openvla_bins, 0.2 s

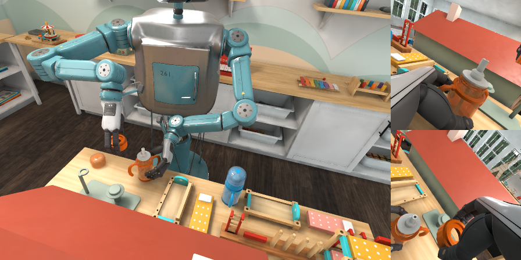R -252 41 686, -7 78 63, 3 63 -78, 53, tips 16 11 125, 21 79 125, 4 80 125. L -184 142 778, -81 56 -13, -50 -57 65, 53, tips 15 -11 124, 21 -78 125, 4 -79 125. Base. Camera 1440, 7 -78 -63

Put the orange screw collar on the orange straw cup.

149 127 131 131 106 110 103 128 128 128 128 128 128 128 128 128 128 128 128 128 128 128 100 128 128 128 128 128 128 128 128 128 128 128 128
